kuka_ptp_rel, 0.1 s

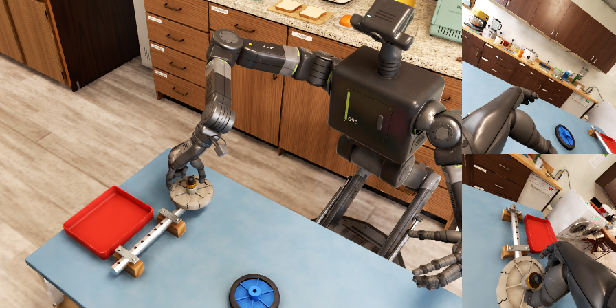R joints 119 37 -112 89 -109 75 -97, 615 -232 964, 0 0 -100, 88 -47 0, 51, tips 15 2 124, 15 91 126, 6 44 74, -10 40 66, -21 39 60. L joints 22 37 37 124 67 -79 62, 467 369 1074, 55 -76 -35, -83 -55 -10, 96, tips 15 12 123, 21 -106 124, 4 -106 125, -13 -107 122, -28 -104 102. Torso joints 222. Base. Camera 1184 543 1899, -52 -54 -66, -72 70 0

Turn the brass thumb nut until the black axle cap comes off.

R: PTP_REL {A1 -0.45, A2 -1.21, A3 0.19, A4 -1.49, A5 0.17, A6 -0.14, A7 -0.20}
R: GRIP(50.5)
